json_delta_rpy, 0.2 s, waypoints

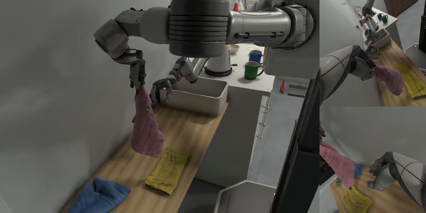R 543 121 220, -26 80 -54, 95 30 -1, 26, tips 15 30 134, 25 72 135, 6 71 135, -12 73 131. L 537 322 403, 1 3 -100, -2 100 3, 0, tips 18 -47 132, 24 -60 136, 7 -58 134, -11 -54 131. Camera 139 1014 818, 35 -77 -54, -92 -38 -6

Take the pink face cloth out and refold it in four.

{"right": {"position": {"x": -1.1, "y": 16.4, "z": -4.7}, "rotation": {"roll": 4.6, "pitch": 1.3, "yaw": 1.1}, "thumb": {"thumb_x": -0.1, "thumb_y": -0.5, "thumb_z": 0.2}, "middle": {"middle_x": 0.2, "middle_y": 0.5, "middle_z": -0.1}, "ring": {"ring_x": 0.0, "ring_y": 0.2, "ring_z": 0.1}}, "left": {"position": {"x": -0.7, "y": 2.5, "z": 0.9}, "rotation": {"roll": 0.4, "pitch": -2.7, "yaw": -6.3}, "thumb": {"thumb_x": 3.0, "thumb_y": -26.7, "thumb_z": -13.6}, "index": {"index_x": -2.6, "index_y": 19.3, "index_z": -8.5}, "middle": {"middle_x": -0.9, "middle_y": 8.5, "middle_z": -4.2}, "ring": {"ring_x": 0.0, "ring_y": -0.4, "ring_z": 0.0}}}
